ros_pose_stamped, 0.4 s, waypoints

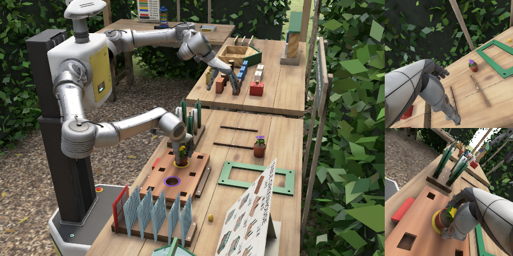R 532 -249 65, -1 0 -100, 26 97 -1, 49, tips 13 17 134, 25 82 135, 7 82 135, -11 77 131. L 673 32 261, 0 0 -100, -100 0 0, 104, tips 9 10 133, 25 -112 135, 7 -113 135, -11 -113 131. Base. Camera 785 -1537 926, -14 87 -48, 99 15 -1
right_pose: {position: {x: 0.5323, y: -0.2492, z: 0.0648}, orientation: {x: -0.130, y: -0.991, z: 0.002, w: 0.006}}
right_gripper: {position: 0.0487}
right_thumb: {thumb_x: 0.0131, thumb_y: 0.0171, thumb_z: 0.1340}
right_index: {index_x: 0.0251, index_y: 0.0823, index_z: 0.1354}
right_middle: {middle_x: 0.0067, middle_y: 0.0816, middle_z: 0.1351}
right_ring: {ring_x: -0.0111, ring_y: 0.0765, ring_z: 0.1313}
left_pose: {position: {x: 0.6734, y: 0.0317, z: 0.2613}, orientation: {x: 0.707, y: -0.707, z: -0.001, w: 0.000}}
left_gripper: {position: 0.1037}
left_thumb: {thumb_x: 0.0088, thumb_y: 0.0099, thumb_z: 0.1331}
left_index: {index_x: 0.0249, index_y: -0.1125, index_z: 0.1348}
left_middle: {middle_x: 0.0065, middle_y: -0.1125, middle_z: 0.1353}
left_ring: {ring_x: -0.0114, ring_y: -0.1133, ring_z: 0.1313}
base: {forward: 0.0000, left: 0.0000, turn_left: 0.000}

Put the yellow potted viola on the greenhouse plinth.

right_pose: {position: {x: 0.5327, y: -0.2496, z: 0.0669}, orientation: {x: -0.127, y: -0.992, z: 0.002, w: 0.006}}
right_gripper: {position: 0.0521}
right_thumb: {thumb_x: 0.0129, thumb_y: 0.0149, thumb_z: 0.1341}
right_index: {index_x: 0.0250, index_y: 0.0841, index_z: 0.1354}
right_middle: {middle_x: 0.0067, middle_y: 0.0824, middle_z: 0.1350}
right_ring: {ring_x: -0.0111, ring_y: 0.0780, ring_z: 0.1313}
left_pose: {position: {x: 0.6737, y: 0.0318, z: 0.2611}, orientation: {x: 0.707, y: -0.707, z: -0.001, w: 0.000}}
